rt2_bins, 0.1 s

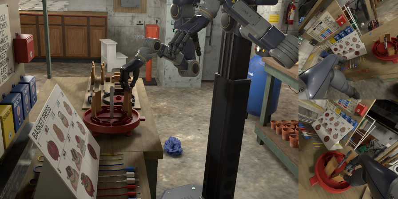R 451 -22 168, 19 15 -97, 96 19 22, 5, tips 14 36 124, 24 55 125, 7 57 125, -10 43 55, -22 42 51. L 370 300 384, 0 0 -100, -100 0 0, 96, tips 15 12 123, 21 -106 124, 4 -106 125, -13 -107 122, -28 -104 102. Base. Camera 991 1280 621, -42 -84 -34, -90 43 4

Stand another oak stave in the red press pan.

0 129 129 127 125 131 128 255 128 128 128 128 128 128 128 128 128 128 128 128 128 128 128 128 128 128 128 128 128 0 128 128 128 128 128 128 128 128 128 128 128 128 128 128 128 128 128 128
